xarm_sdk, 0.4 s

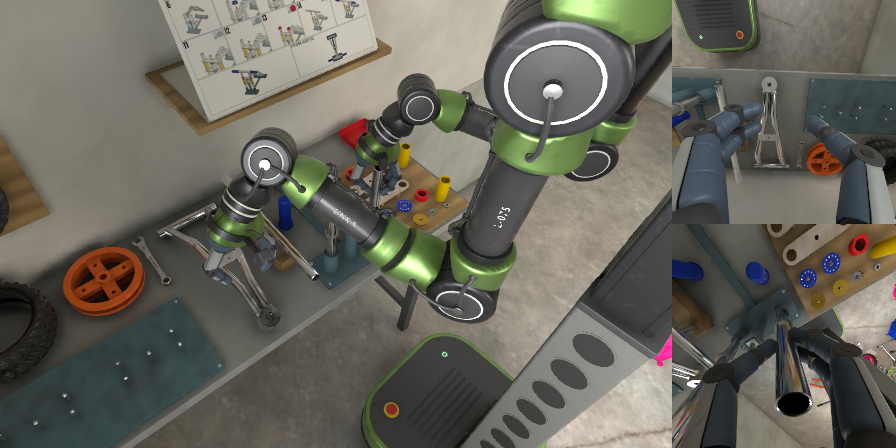R 391 63 203, -1 -7 -100, -51 -86 6, 12, tips 0 -15 145, 12 13 147, -12 15 146. L 372 424 265, 0 0 -100, 14 99 0, 48, tips 0 33 145, 12 -32 146, -12 -32 146. Base. Camera -62 656 960, 44 -46 -77, -69 -72 4
right.set_servo_cartesian([390.9, 62.7, 203.4, 176.4, -1.6, -30.6])
right.set_gripper_position(84)
right.move_thumb(0.0, -15.4, 145.0)
right.move_index(11.5, 13.1, 146.7)
right.move_middle(-11.5, 15.1, 146.4)
left.set_servo_cartesian([371.6, 423.7, 265.0, 179.9, -0.3, 172.0])
left.set_gripper_position(325)
left.move_thumb(0.0, 33.3, 145.0)
left.move_index(11.5, -31.9, 146.1)
left.move_middle(-11.5, -32.0, 146.1)
base.move(0.0, 0.0, 0.0)

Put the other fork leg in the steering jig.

right.set_servo_cartesian([390.7, 62.4, 201.0, 176.5, -1.7, -30.6])
right.set_gripper_position(148)
right.move_thumb(0.0, -20.9, 145.2)
right.move_index(11.5, 18.4, 146.9)
right.move_middle(-11.5, 20.6, 146.7)
left.set_servo_cartesian([371.7, 424.0, 264.9, 179.9, -0.3, 172.0])
left.set_gripper_position(329)
left.move_thumb(0.0, 33.6, 145.0)
left.move_index(11.5, -32.3, 146.1)
left.move_middle(-11.5, -32.4, 146.1)
base.move(0.1, -0.2, 0.0)
